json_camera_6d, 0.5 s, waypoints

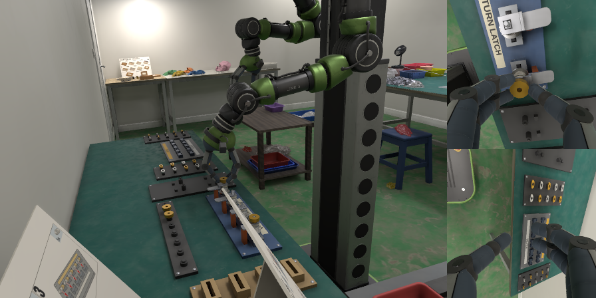R 64 -221 1293, -37 93 8, -81 -28 -52, 26, tips 0 -22 145, 12 21 147, -12 21 147. L -3 81 962, 8 94 32, -100 9 -1, 16, tips 0 17 145, 12 -16 146, -12 -16 147. Base. Camera 450, -6 -95 -31
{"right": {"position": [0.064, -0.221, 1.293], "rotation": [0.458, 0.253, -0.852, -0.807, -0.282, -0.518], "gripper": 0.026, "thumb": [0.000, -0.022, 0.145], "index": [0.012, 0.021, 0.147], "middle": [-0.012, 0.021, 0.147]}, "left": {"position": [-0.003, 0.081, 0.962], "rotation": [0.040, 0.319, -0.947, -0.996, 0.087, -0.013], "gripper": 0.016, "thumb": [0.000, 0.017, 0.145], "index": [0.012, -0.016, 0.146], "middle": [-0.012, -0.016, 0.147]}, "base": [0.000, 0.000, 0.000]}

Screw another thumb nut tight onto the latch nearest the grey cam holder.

{"right": {"position": [0.064, -0.221, 1.292], "rotation": [0.458, 0.253, -0.852, -0.808, -0.281, -0.518], "gripper": 0.025, "thumb": [0.000, -0.021, 0.145], "index": [0.012, 0.020, 0.147], "middle": [-0.012, 0.021, 0.147]}, "left": {"position": [-0.003, 0.081, 0.963], "rotation": [-0.625, 0.280, -0.728, -0.777, -0.135, 0.615], "gripper": 0.001, "thumb": [0.000, 0.008, 0.142], "index": [0.012, -0.010, 0.144], "middle": [-0.012, -0.009, 0.144]}, "base": [0.000, 0.000, 0.000]}
